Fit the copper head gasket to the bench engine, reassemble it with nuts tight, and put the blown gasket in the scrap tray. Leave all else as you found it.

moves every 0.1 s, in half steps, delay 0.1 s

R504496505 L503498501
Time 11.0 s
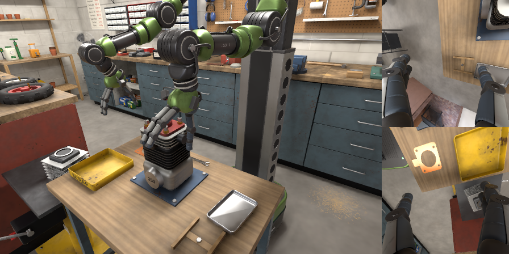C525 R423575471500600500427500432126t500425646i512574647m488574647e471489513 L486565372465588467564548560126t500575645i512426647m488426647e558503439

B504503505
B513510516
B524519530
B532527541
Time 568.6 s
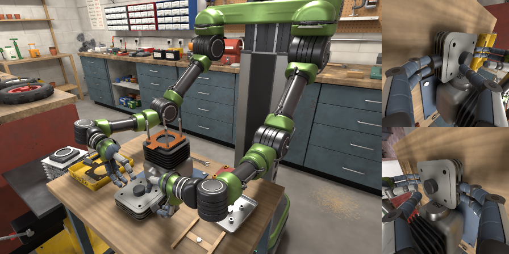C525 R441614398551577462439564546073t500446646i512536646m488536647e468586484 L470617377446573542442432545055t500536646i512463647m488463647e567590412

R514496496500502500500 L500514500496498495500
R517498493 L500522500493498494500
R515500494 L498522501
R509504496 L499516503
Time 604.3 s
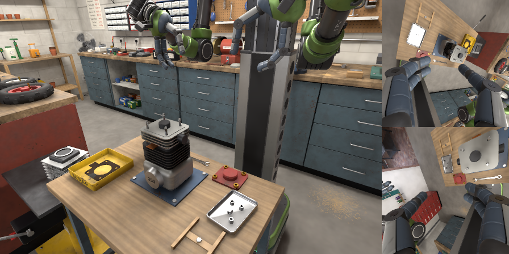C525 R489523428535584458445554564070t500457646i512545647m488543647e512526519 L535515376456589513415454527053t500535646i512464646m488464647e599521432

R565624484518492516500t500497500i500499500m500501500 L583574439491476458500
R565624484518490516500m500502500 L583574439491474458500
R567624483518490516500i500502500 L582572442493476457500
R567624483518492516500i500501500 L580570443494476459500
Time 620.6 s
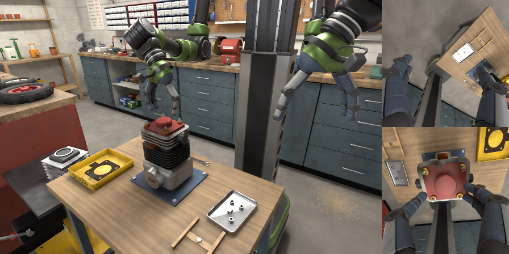C525 R476559419498600500421499562070t500455645i512543647m488543646e506522503 L563540355500600500400500502126t500573646i512428647m488426646e602521430

L493522509500494500500t500489500i500512500m500513501
L483546516500486500500m500512500
L471576525500478500500t500490499i500510499m500510499
L463598531500472500500t500490499i500510499m500510499
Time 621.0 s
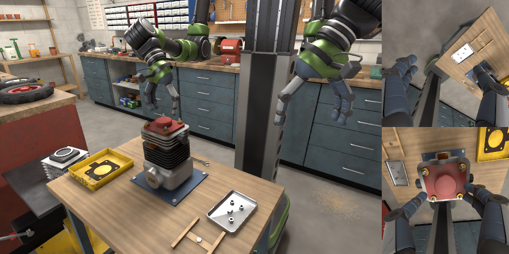C525 R476559419498600500421499562070t500455645i512543647m488543646e506522503 L562544356500600500400500498107t500563646i512439647m488439647e602522432

L458612535498468501500t500490500i500511500m500511500
L455618538498466501500t500489500i500512500m500512500
L455620538498466501500t500488500i500513500m500512500
L457620537498466501500t500489500i500512500m500512500
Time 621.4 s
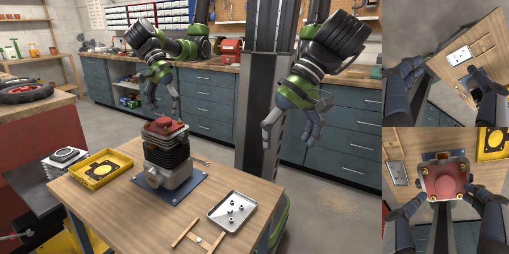C525 R476559419498600500421499562070t500455645i512543647m488543646e506522503 L555562361500600500402500480081t500551646i512453647m488452647e603525442

L456620536498466501500t500489500i500512500m500512500
L456618536498466501500t500488500i500512500m500512500
L455618536499466503500t500488500i500512500m500512500
L457620537499466503500t500488500i500512500m500512500
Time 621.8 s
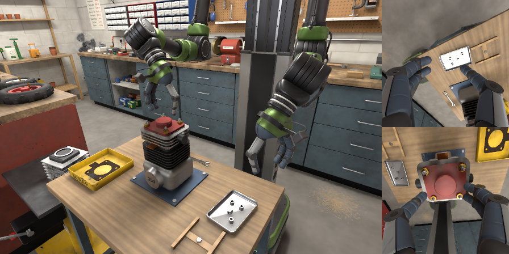C525 R476559419498600500421499562070t500455645i512543647m488543646e506522503 L547582367501600500408501462053t500536646i512467647m488466647e603526450

L457620537498466501500t500488500i500512500m500512500
L456618536498466501500t500497500i500502500m500502500
L458616535498468501500t500490497i500508498m500508498
L461610531498470501500t500497500i500501500m500502500
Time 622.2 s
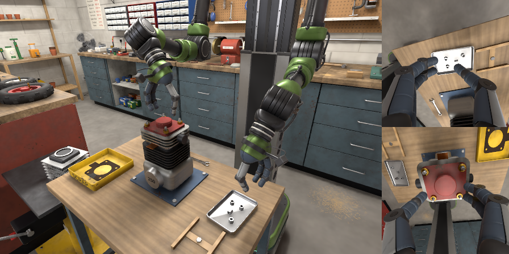C525 R476559419498600500421499562070t500455645i512543647m488543646e506522503 L540602372500600500417500445032t500526646i512477647m488476647e603527452

L471596525498478501500t500490497i500507498m500507498
L483576516498486501500t500499501i500501501m500501501
L492546508t500496499i500504499m500504499
Lt500490497i500509498m500509498
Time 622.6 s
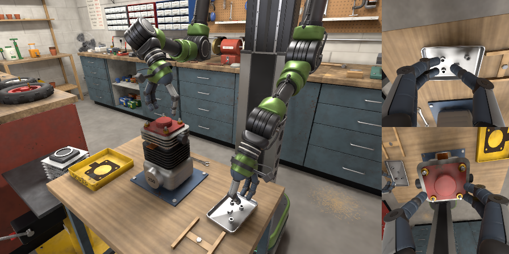C525 R476559419498600500421499562070t500455645i512543647m488543646e506522503 L535618376500600500424500435020t500518644i512482646m488481646e599526449

L501506502t500502501i500499501m500500501
hold
hold
hold
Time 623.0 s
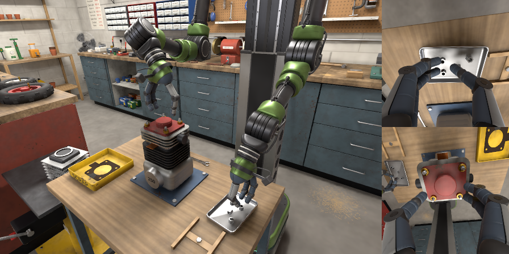C525 R476559419498600500421499562070t500455645i512543647m488543646e506522503 L535620376500600499424500435019t500519645i512483646m488483646e598526448

R501498502
Li500499500m500499500
hold
L501500502
L503514503503498501500
L504528505503494501500
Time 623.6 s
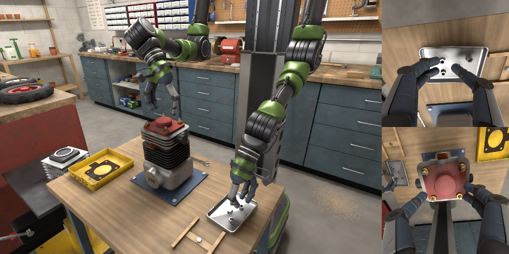C525 R476559419498600500421499562070t500455645i512543647m488543646e506522503 L535620376500600499424500435022t500520645i512481647m488481647e598526448

L504534505
L502532506
L502520504
hold
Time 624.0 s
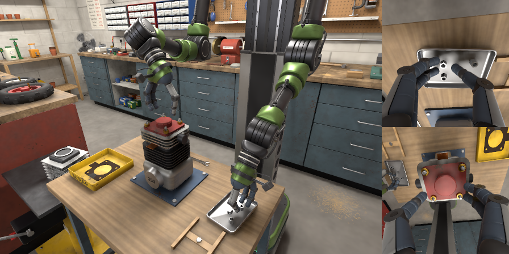C525 R476559419498600500421499562070t500455645i512543647m488543646e506522503 L536625376500600501426500433022t500520645i512481647m488481647e596525446

hold
hold
L501500502t500496500i500505500m500505500
Lt500495500
L501502502t500495500i500506500m500506500
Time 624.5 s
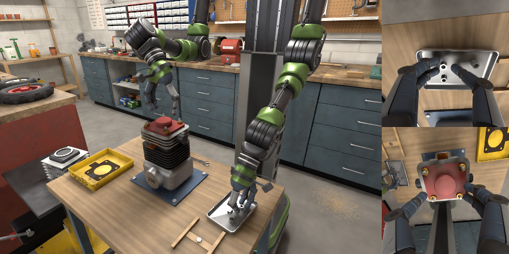C525 R476559419498600500421499562070t500455645i512543647m488543646e506522503 L536626377500600500426500433018t500518645i512483647m488483647e596525445

Lt500495500i500506500m500506500
Lt500495500i500506500m500506500
Lt500495500i500506500m500506500
Lt500495500i500506500m500506500
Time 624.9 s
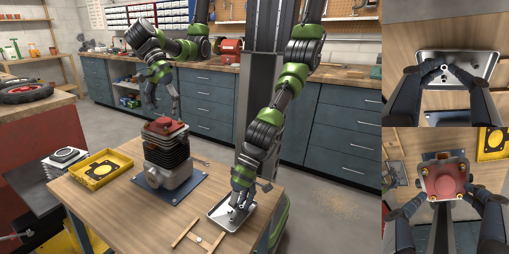C525 R476559419498600500421499562070t500455645i512543647m488543646e506522503 L536626376500600500426500433005t500512646i512490647m488490647e595525445

Lt500499499i500502499m500502499
Lt500496498i500503498m500503498
Lt500492496i500505497m500505497
Lm500506497
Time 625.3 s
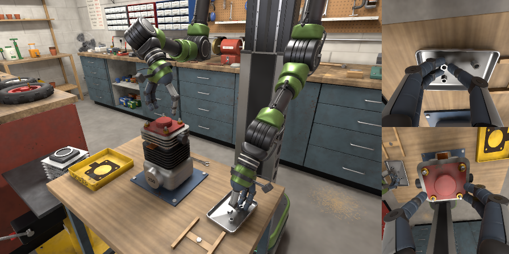C525 R476559419498600500421499562070t500455645i512543647m488543646e506522503 L536626377500600500426500433003t500511645i512492647m488491647e595525445

Li500506498
hold
hold
R485492517500506500500 L497474503
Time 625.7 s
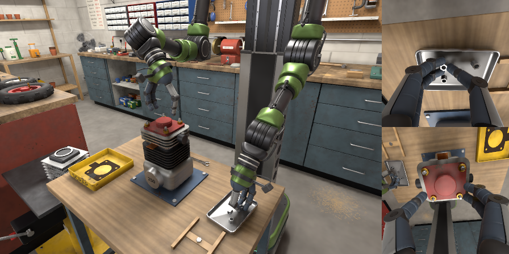C525 R476559419498600500421499562070t500455645i512543647m488543646e506522503 L536626377500600500426500433001t500510645i512492647m488492646e595525445

R466484534500514500500 L490448506500502500500
R441474555499524498500 L469422519500508500500
R425466570499530498500 L447406533500514500500
R414462579499534498500 L430400545500520500500
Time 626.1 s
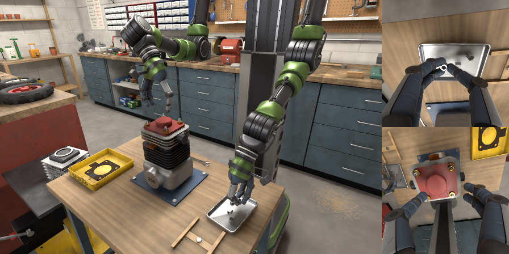C525 R470556424499600500427499568070t500455645i512543647m488543646e506522505 L533618378500600500425500434001t500510645i512492647m488492646e597526448

R410462581500536500500 L422396546500522500500
R408462582502538499500 L421396548500522500500
R410462581502538499500 L422394546500522500500
R410460581502536499500 L422394546500522500500
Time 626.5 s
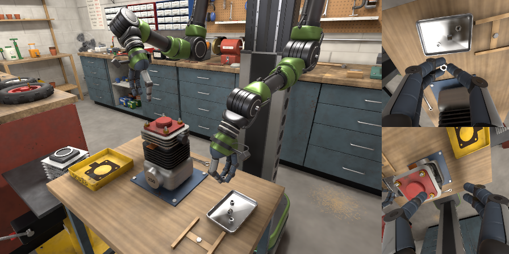C525 R455550437500600500442500581070t500455645i512543647m488543646e503523509 L520602385500600500417500444001t500510645i512492647m488492646e598526452

R413462582500536500500 L422394548500522500500
R412462580500536500500 L421394548500522500500
R418464578500534500500 L421394548500522500500
R429468564501528502500 L420394547500522500500
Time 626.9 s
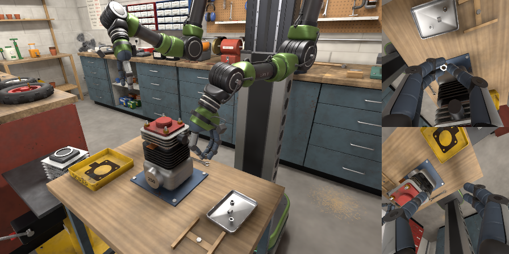C525 R440544450501600500460501592070t500455645i512543647m488543646e498523512 L507585392500600499411500454001t500510645i512492647m488492646e594525451

R445474551501522502500 L422394548502522499500
R469484530 L422394546501522502500
L422394548503522501500
L421398548501522502500
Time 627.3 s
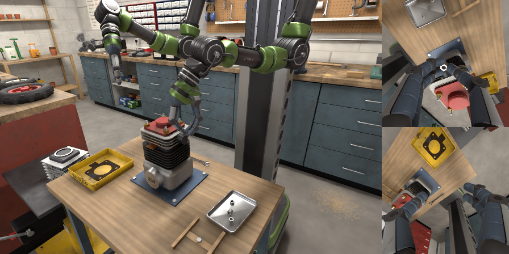C525 R431541458500600500471500596070t500455645i512543647m488543646e494522514 L494568400500600499406500466001t500510645i512492647m488492646e586523449

L419400549500524500500
R503498501 L414408553500526500500
L407416556500526500500
L402434561502528499500
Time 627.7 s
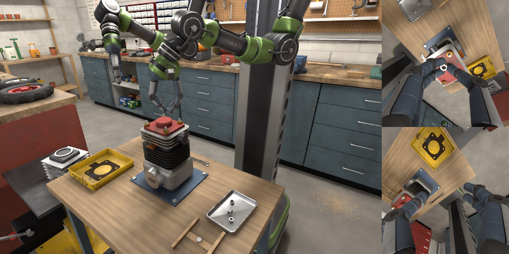C525 R431541458500600500471500596070t500455645i512543647m488543646e494522514 L480552408500600499402500479001t500510645i512492647m488492646e575519447

L401450559500528500500
L417470550501524502500
R504498500500502500500 L436482540501518502500
L464492524
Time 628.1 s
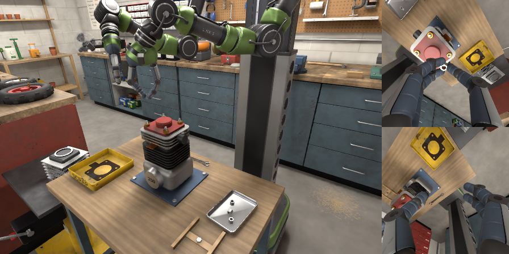C525 R430541458500600500471500596070t500455645i512543647m488543646e494522514 L464544416500600499400500494001t500510645i512492647m488492646e561512446

hold
hold
hold
R503498501
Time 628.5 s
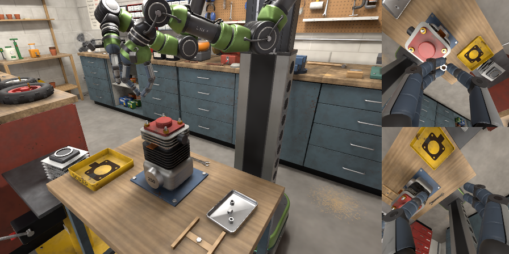C525 R431541458500600500472500596070t500455645i512543647m488543646e494522514 L460544418500600500400500496001t500510645i512492647m488492646e558509446

L503500501
hold
hold
R504498500 L506500500
hold
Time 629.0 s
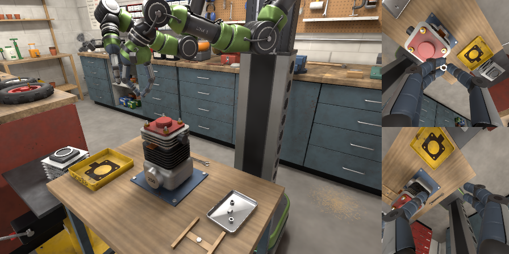C525 R431541458500600500472500596070t500455645i512543647m488543646e494522514 L460544418500600500400500496001t500510645i512492647m488492646e558509446

hold
hold
R504498500
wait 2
R504502500 L503502501
R504514500e497516497 L504516500e497516499
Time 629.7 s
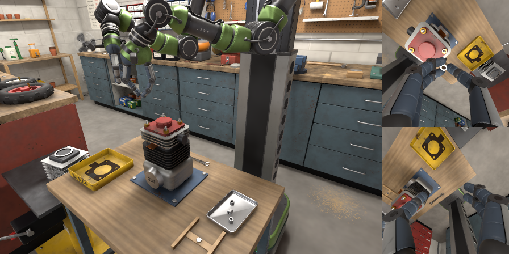C525 R431541458500600500472500596070t500455645i512543647m488543646e494522514 L461544418500600500400500496001t500510645i512492647m488492646e558510446

R503534501e497534497 L504534500e497534499
R503552501e497550497 L504552500e497550499
R502560499e497556499 L502560499e497554499
R502558499e497556499 L502558499e497554499
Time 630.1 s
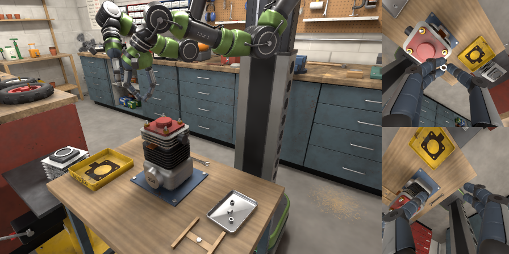C525 R431545458500600500472500596070t500455645i512543647m488543646e494526514 L461549418500600500400500496001t500510645i512492647m488492646e558514446

R504548500e495552498 L503548501e497552499
R504528500e494536496 Le497536499
hold
hold
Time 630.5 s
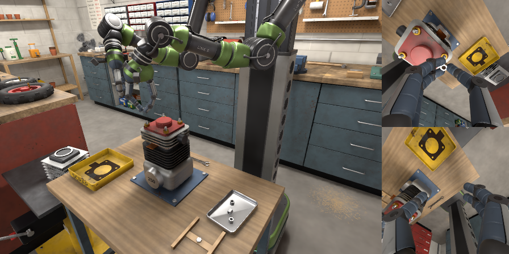C525 R431554458500600500472500596070t500455645i512543647m488543646e494535514 L461558418500600500400500496001t500510645i512492647m488492646e558523446

hold
hold
L503510501500498500500
L503518501498494501500
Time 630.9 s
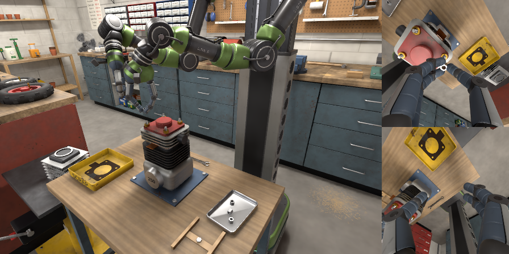C525 R431554458500600500472500596070t500455645i512543647m488543646e494535514 L461558418500600500400500496001t500510645i512492647m488492646e558523446

R503498501 L503524501500490500500
L503524501500488500500
L502522499500488500500
L502520499500490500500
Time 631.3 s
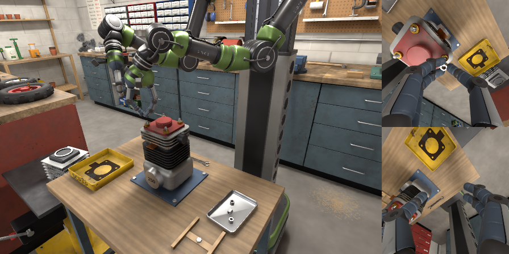C525 R431554458500600500472500596070t500455645i512543647m488543646e494535514 L460561418500600500400500491001t500510645i512492647m488492646e559524447

L504514498500492500500
hold
hold
L503498501
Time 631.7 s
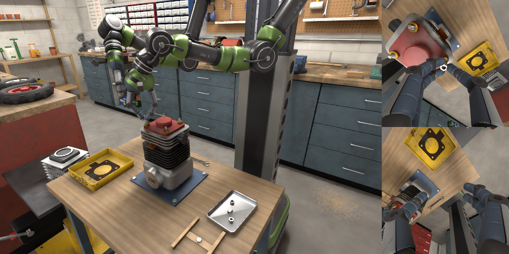C525 R431554458500600500472500596070t500455645i512543647m488543646e494535514 L460564418500600500401500487001t500510645i512492647m488492646e559524447

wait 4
L504498500
hold
hold
L504504498
L504512498
L504516498
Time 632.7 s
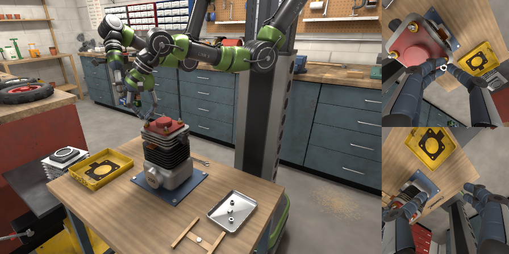C525 R431554458500600500472500596070t500455645i512543647m488543646e494535514 L460564418500600500401500487001t500510645i512492647m488492646e559524447

L504514500
L504508500
hold
hold
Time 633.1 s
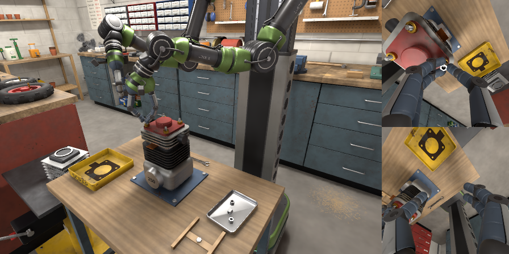C525 R431554458500600500472500596070t500455645i512543647m488543646e494535514 L461566418500600500401500487001t500510645i512492647m488492646e559525447

hold
L503498501498510501500t500492497i500507497m500506498
L503498501498524501500m500507498
L503498501498548501500t500491496m500507497
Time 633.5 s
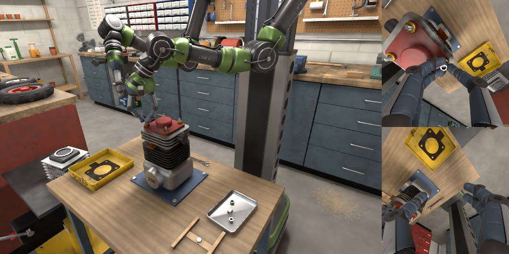C525 R431554458500600500472500596070t500455645i512543647m488543646e494535514 L461567418500600499401500489001t500510645i512492647m488492646e560525447

L503498501496568502500
L503498503496592502500
L503498503494608502500
L505498502494618502500
